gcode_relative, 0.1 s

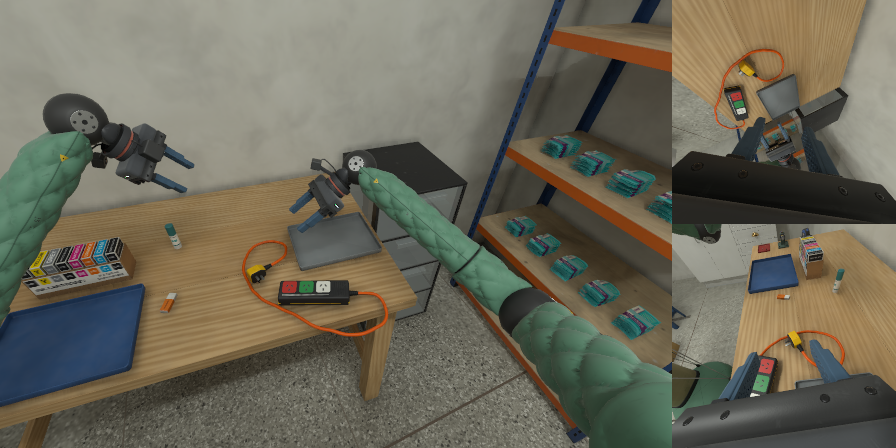R 798 10 220, -16 79 -59, 97 24 6, 69. L 797 260 368, 33 -54 -78, 84 -21 50, 52. Camera 150 -9 740, 76 -10 -64, -12 -99 0

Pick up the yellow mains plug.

T1 G91 G1 X7.6 Y10.5 Z-19.5 A-1.8 B0.4 C3.2 S66.5
T2 G91 G1 X3.0 Y-3.6 Z-9.3 A-0.3 B4.5 C3.2 S51.7
